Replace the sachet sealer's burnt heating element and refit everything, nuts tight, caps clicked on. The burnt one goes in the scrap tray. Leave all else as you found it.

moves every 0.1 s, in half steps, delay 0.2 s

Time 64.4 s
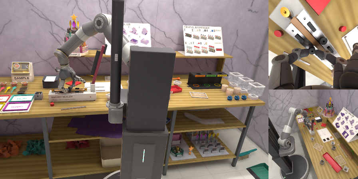C524 R394664603507599514543484589016t500476659i530625657m500515661r470625657e463539561

R502500498498398502500t500511495i500492506m500484491r500492506
R502500498498402500500t500510495i500492506r500492506
R502500498500406500500i500492506r500492506e541506547
R502500500500410500500i500492505r500492505
R502500500498412500500i500492505r500492505
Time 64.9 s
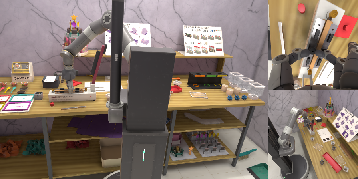C524 R393664603492599513447484583016t500477658i530614666m500516661r470614666e473535569

R502498498498412500500i500493504e544528561
R502496498498418500500i500493504r500494503e551542572
R504494500498450500500
Ri500495502m500483490r500496502e514512520
R502496500r500495502
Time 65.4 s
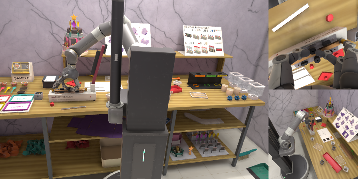C524 R393664602485599502402484514015t500478658i530603673m500517661r470603673e485542585

Ri500497501
R502496500500502500500t500507496i500498501m500487492r500498501
R502500502t500502499i500501500m500495498r500502499
R502502502500506500500t500499500m500501500r500503499
R502504500500538500500t500498500m500502500e472472459
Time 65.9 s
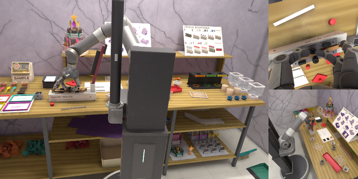C524 R393664602485599501401485507015t500478658i530597676m500517662r470597675e487544587

R502502500500572500500t500496500m500504500e455458431
R500500500500588500500t500495500m500505500
R502500502500590500500t500498500m500504500
R502500502500592498500i500511494m500503500r500510494
R498498498500596498500t500501500i500516490m500501499r500516490
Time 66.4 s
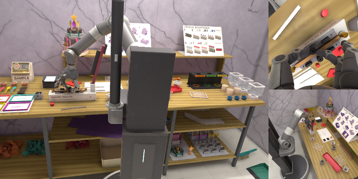C524 R393664603486599507415485551022t500475658i530598675m500520661r470600674e480537576

R496498498502598500500i500516490m500500499r500516489
R500500498502602500500t500501500i500514490r500514489
R500500500500606500500i500511491r500510492
R498500500500608498500
R500500500500608498500i500504496
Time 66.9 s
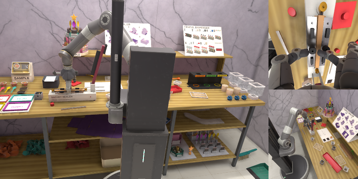C524 R394664603498599515492485599024t500475658i530617663m500523661r470617663e468536564

R500500498502608498500i500505496r500501499e469520489
R500500500502602500500
R500502500500566500500i500503497
R502500500r500501499
hold
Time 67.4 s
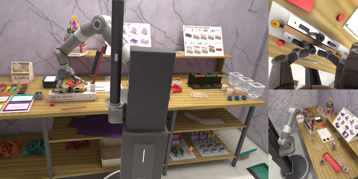C524 R394664603513599508584485552024t500475658i530624657m500523661r470623658e458542559

hold
R500500500t500503500m500496500
R500500500500496500500t500505500m500494500
R502500500500492500500t500501500
R502500502500484500500t500499500m500494500
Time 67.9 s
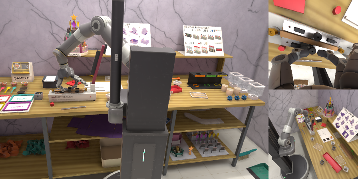C524 R394664603514599507586484549023t500476658i530624657m500522661r470624657e458542559

R502500502500454500500m500494499
R502500500500420500500t500500499m500499499
R502500498500404500500t500504498i500498502m500496497r500498502
R500500500500402500500i500495504r500496504
R500500500500404500500t500505498i500493506m500494497r500495505
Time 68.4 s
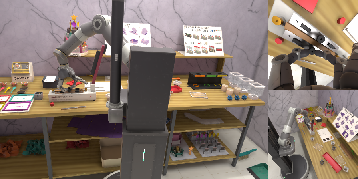C524 R394664603509599513555484582016t500476658i530624657m500516660r470624657e462539560

R500498498500404502500i500493506m500493497r500492506
R502496498498402502500t500505498i500492506r500494504
R502494500498410500500t500505498i500495504m500491496r500495503
R500496500500446500500t500506498i500496503m500490495r500492505
R500498500t500507497i500496503m500489494r500494504
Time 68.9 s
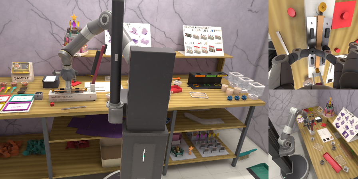C524 R394664603495599514465485593016t500477658i530614666m500516661r470615664e472535567

Ri500497502m500488494r500494504
Rt500508496i500497502r500494504
R500498500i500497502m500487493r500494504
R500488500t500509496i500497502m500486492r500494504
R500476500i500497502m500485492r500494503
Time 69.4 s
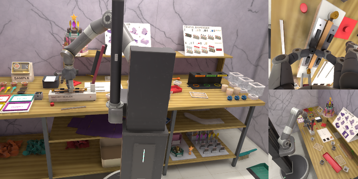C524 R393663603493599513451485586015t500477658i530610669m500516661r470606670e473535568

R500460500t500510495i500497502m500485491r500495502
R500444500500498500500i500497502m500484491r500495502e525480495
R502422496500490498500
R503408492498480498500i500498501r500497502
R504424480496460496500
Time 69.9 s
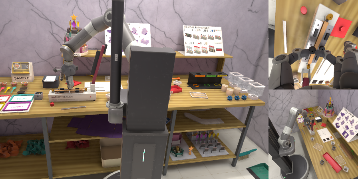C524 R393652603492599513450485585015t500477658i530605672m500516661r470598675e478530565

R507458473497440494500
R507504469497430494500i500498501
R508538467496428496500
R508562467496428496500
R508574467496428498500i500498501r500499500
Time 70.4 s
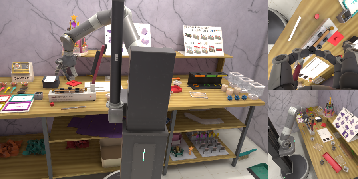C524 R395641596491599507414489551015t500477658i530603673m500516661r470595676e485527567

R508580465496428500500
R508580467498428502500
R508580467498428504500i500498501
R508580467498430504500
R507578473500444504500
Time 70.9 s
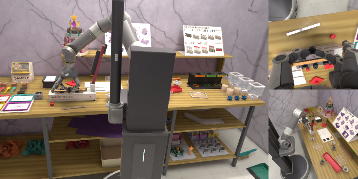C524 R397663586490600498402490483015t500477658i530601674m500516661r470594676e483537578

R504572478500460504500e486546533
R501552488500478502500
R502534498
R502514500
R500504500
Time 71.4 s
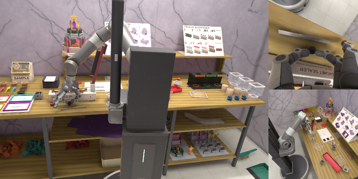C524 R398681580490599493417488446015t500477658i530599675m500516661r470594676e479547585

hold
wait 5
Rt500505498i500499500m500491496
Rt500500499i500501500m500499500
Rt500498500i500501500m500501500
Rt500497500m500503500
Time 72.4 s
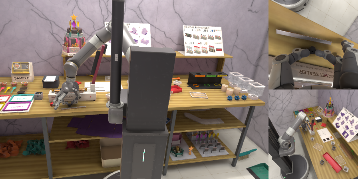C524 R398682580490599494417488446015t500477658i530599675m500516661r470594676e479547585

Rt500495500i500499500m500505500
R502500500t500493500i500506496m500511500r500509496
Rt500496500i500516490m500508499r500517491
Rt500499500i500519487r500517490
Rr500516489
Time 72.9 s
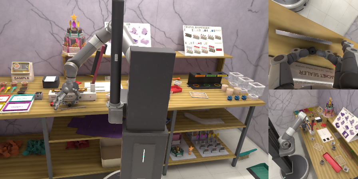C524 R398683581490599493417488446026t500473658i530601674m500522661r470596676e479548586

Rr500514490
R498492500r500511492
R500482500i500505496m500499500r500506495
R500466500
R500448500i500506495r500501499
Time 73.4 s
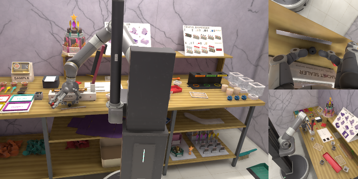C524 R398681581490599493417488446032t500471658i530615665m500526660r470623658e479547585

R500454500r500503497
R502478500i500505496
Ri500505496
Ri500505496
Ri500504497r500504496
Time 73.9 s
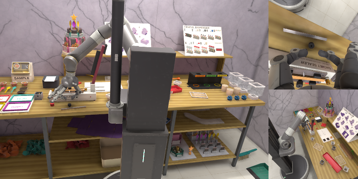C524 R398672581490599494417488446031t500471658i530619662m500526660r470622659e483542583

R500474500498504500500t500501500m500498500r500503498
R500428504498510498500t500506498i500499501m500491497r500500499
R499392510500522496500t500502499i500500499m500497499r500502498
R497382512498536496500t500507498i500498502m500491497r500497503
R494400517497552494500t500500501i500503497m500503502r500502498
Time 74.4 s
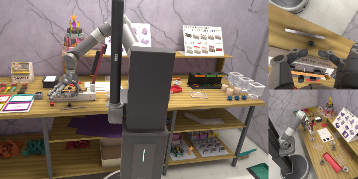C524 R398662581490599493413488451023t500474657i530623659m500521659r470622659e487535579

R493428525495566491500r500501499
R493458527495574491500r500502498e492490481
R493484527497576492500e485500490
R495500530499576492500r500505496
R493512527499576492500
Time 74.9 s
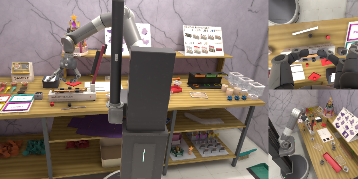C524 R397641587493600495401494508024t500475658i530622660m500523660r470621660e487529571

R495518526499576494500r500502498
R495520528501576494500
R495520530501576494500
R495520528501576494500
R493520527503574494500
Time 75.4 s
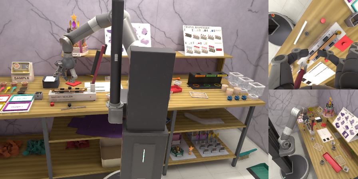C524 R395644595497600497427500569025t500474658i530622660m500523660r470625657e481531569

R493520525504574496500
R495520526504576496500
R495520528504576496500
R495522528504576496500
R493520525506576497500
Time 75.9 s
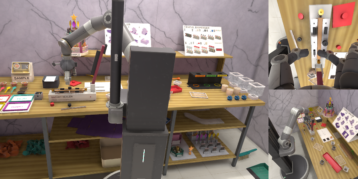C524 R394650602502600499493501600025t500474658i530622660m500523660r470625657e473535568

R493518525506576497500e474520497
R495520528508574497500e476522499
R495520528508570499500
R493516523506564499500
R496512518506550499500
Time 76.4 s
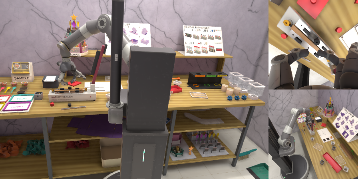C524 R392656610506600502562495578025t500474658i530622660m500523660r470625657e465541567

R499510512504532498500
R499504506502518500500
hold
hold
hold
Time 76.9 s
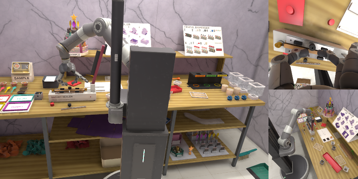C524 R391659614508600503589491545025t500474658i530622660m500523660r470625657e460545566

hold
hold
R502510500
R502520500
R502524500
R500520500502500500500
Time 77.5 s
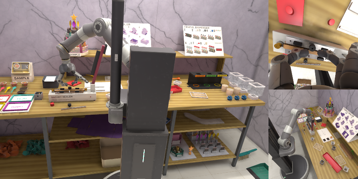C524 R391661614508600503589491545025t500474658i530622660m500523660r470625657e460545566

R500512500
R498504498
hold
hold
R502498500500498500500t500504500i500503497m500496500
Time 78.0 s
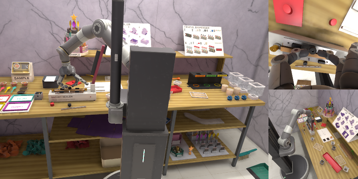C524 R391665614508600504589491545025t500474658i530622660m500523660r470625657e459547567

R502498500500496500500t500505500m500495500
R500500500500494500500t500505500m500495500
R500500500500488500500t500504500i500503497m500495500
R500500500500470500500t500498500m500495500
R502500502500454500500t500505497i500502498m500489494r500497503
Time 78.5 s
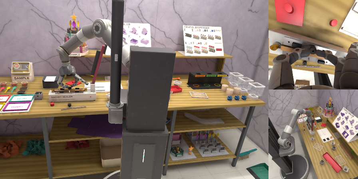C524 R391664614508600505586491551017t500478658i530621660m500518661r470625657e459547567

R502500502500446500500t500511493i500499501m500480487r500493506
R498500500500448500500t500512493i500496503r500493506
R498500500500470500500t500514493i500496503m500478487r500493506
R498500500500490500500t500515493i500496503m500477486r500492506
Rt500515492i500494505m500476485r500494504
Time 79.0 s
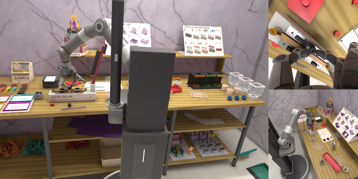C524 R391664614505600507558491581016t500478658i530617663m500517661r470619662e462545568

Ri500493505
R500500500500494500500t500515491i500495503m500475483r500495503
R500500502500454500500t500516491i500497502m500474483r500492505
R498500502500410500500t500514492i500495503m500477485r500492505
R498500502500394500500t500513493i500493504m500479487r500492505
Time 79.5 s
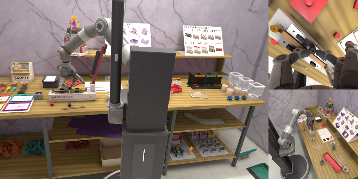C524 R391664614504600508543491590015t500479658i530609669m500517661r470608670e463545569

R498500500498394500500t500511494m500481488r500494503e535498534
R498500500498396500500i500495503m500481489
R496500500500398500500t500510495i500495502m500482490r500497501
R496500498500400500500m500483490r500496501
R496500498498406500500i500497501r500496502
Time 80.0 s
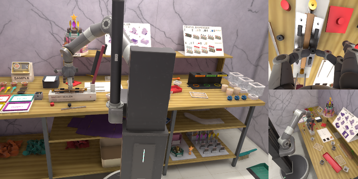C524 R391664615496600508455491589015t500479658i530602674m500517661r470599674e470544576

R496500498498408500500i500496502
R498500498500410502500m500484490e526520537
R498502496500414502500t500510495e528526541
R498500496500442500500
R498500496498478500500
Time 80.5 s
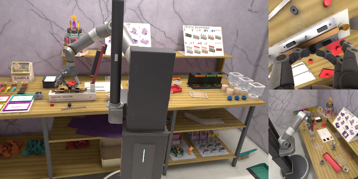C524 R391664615491600502402491518015t500479658i530595676m500517661r470595676e478547584

hold
hold
R498500498500502500500t500508496m500486492
R500500498500508500500t500503498m500494497
R500500500500540500500t500499500m500501500e483482474
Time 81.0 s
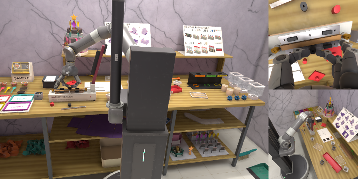C524 R391664615491600500400491500015t500478658i530595677m500517661r470595677e480550588

R500500500500574500500t500498500m500502500
R500500500500590500500t500496500m500504500
R502500500500596500500t500496500m500505500
R502500500500596500500
R500498500500596500500t500499500i500512493r500512493
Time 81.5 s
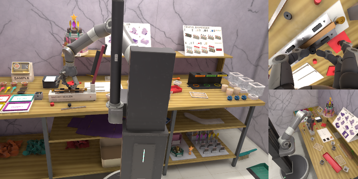C524 R391664615493600504417491554021t500476658i530595677m500520661r470595677e476545582

R502500500500598500500t500501500i500518490m500501499r500517491
R502500500500600500500i500523486m500500499r500520488
R500500500500602498500i500517488r500516489
R500500500500606498500i500511491r500512491
R500500500502610500500r500508493
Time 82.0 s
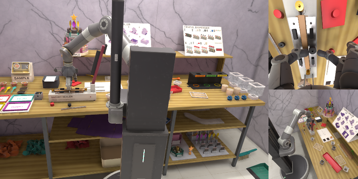C524 R391664615501600508507492599024t500475658i530619662m500522660r470616664e466544571

R502500498502612500500e474510481
R502500498500612500500t500501500
R500500500500582500500r500502499
R498500500500536500500
hold
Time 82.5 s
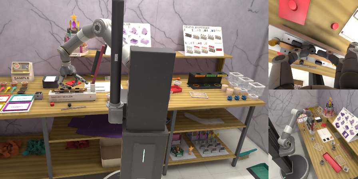C524 R391664615507600504585492552023t500475658i530619662m500522660r470624658e459546566

R502500500
Ri500506495m500499500
R500498498500498500500t500505500m500495500
R500500500500496500500
R500500500500494500500t500500499m500495500
R504500502500492500500t500499499m500495500
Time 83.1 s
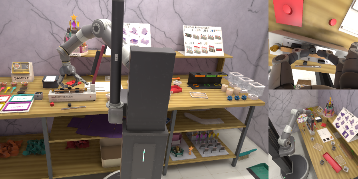C524 R391664614508600504589492546019t500477658i530623659m500520660r470625657e458547565

R504500502500464500500t500502498m500496498r500499501
R502500500500420500500t500507497i500497503m500493495r500494505
R500500500500394500500t500510496i500493506m500489493r500493506
R502500502500390500500i500491508m500488493r500492506
R502498502500390500500t500510495i500492506m500486492r500492506
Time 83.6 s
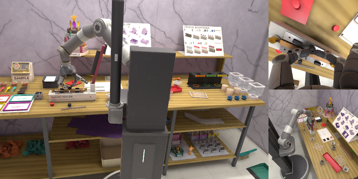C524 R391664615506600506569491572016t500477658i530624658m500516660r470623659e460545567

R502500502500392500500i500491506r500492506
R502500502500394500500i500494504r500492505e537498534
R502500502500396500500r500492505
R502500502500400500500r500492505
R502500500500402500500r500492505
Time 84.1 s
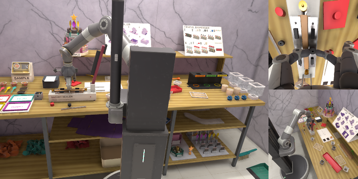C524 R391664615498600508471491595016t500478658i530606672m500517660r470610668e469543574

R502500500500402500500r500492504
R502500500498406500500
R502500500498408500500t500510496i500504498m500485492r500496502e530524541
R500500500500432502500r500496501
R500500500500472502500
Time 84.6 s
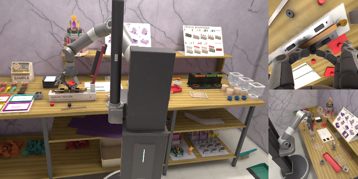C524 R391664614492600503405492531016t500478658i530604673m500517660r470598675e476546582

R500500500500494500500
Rt500509495i500499500m500484491
Rm500485491
Rt500504498i500501500m500493496
Rt500499500m500500501
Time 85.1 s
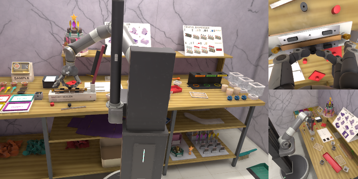C524 R391664614491600500400491500015t500479658i530606671m500517661r470594676e479548587

R500500500500526500500t500498500m500502500e488490485
R500500500500566500500t500497500m500503500
R500500500500588500500t500496500m500504500
R500500500500594500500i500502499m500504500r500504498
R500500500500596500500t500499500i500506496r500511495
R500498500500596500500i500508494m500501499r500519490
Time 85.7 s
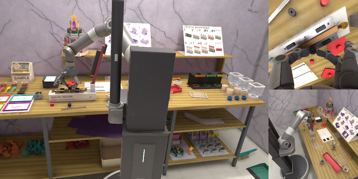C524 R391664615492600503409491541021t500476658i530608670m500520661r470594676e476545582

R502498500500598500500i500510492r500516490
R502500500500600500500t500501500i500509493r500515490
R502500502502600500500i500509493r500511492
R500500500502604498500i500508493r500508494
R500498498500608500500r500505496
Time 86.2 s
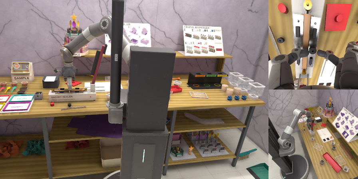C524 R391664615498600508481492598024t500475658i530616664m500522660r470615664e468543572

R500500500500612500500
R502500500500614500500r500502498
R500500498500594500500
R500500500500548500500
R502500500500512500500
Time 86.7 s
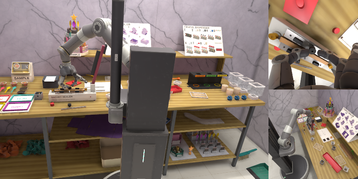C524 R391664615506600505577492563023t500476658i530624657m500522660r470624658e459546565

hold
hold
R500500500m500495500
R500500500500496500500
R502500502500492500500m500495500
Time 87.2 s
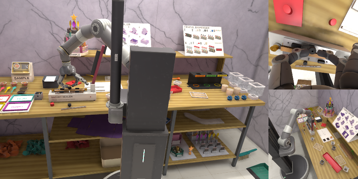C524 R391664615507600504589492545023t500476658i530624657m500522660r470624657e457546564

R502500502500484500500m500495500
R500498502500448500500m500495500
R500500500500408500500m500499499
R500500500500390500500t500504498i500498502m500495497r500498502
R500500500500388500500t500507497i500493506m500490494r500494505e533488528
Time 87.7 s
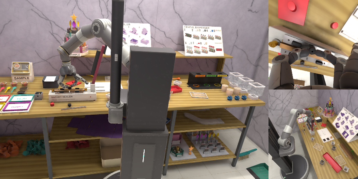C524 R391664615507600505577492563017t500476658i530624657m500516661r470624657e459546565

R500500498500390500500t500509495m500486492r500493506
R500498498500394500500i500492506r500492506
R500498498500398500500t500510495i500492506m500484491r500492506
R500500498500398500500i500492506r500492506
R500500498498400500500i500492505r500492505
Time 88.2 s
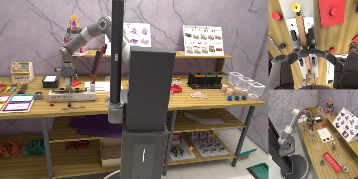C524 R391664615499600509482491598016t500476658i530617663m500516660r470617663e467543571

R502500498498402500500i500492505r500492505
R502500498500404500500i500493504r500492505
R502500498500408500500i500492504r500492505
R502500498498414500500m500484491r500492504e524522535
R504500500498448500500i500494503r500494503
